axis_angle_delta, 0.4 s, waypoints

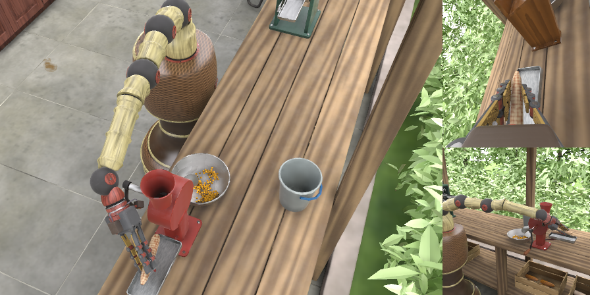R 196 -1023 952, 53 -59 -60, -78 -7 -62, 24. Camera 511 -1422 2161, -12 58 -81, 98 20 0

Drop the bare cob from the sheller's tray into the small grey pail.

position: -5.5 -1.5 14.3; rotation: 0.07 -0.65 -0.76 15.7; gripper: 0.1
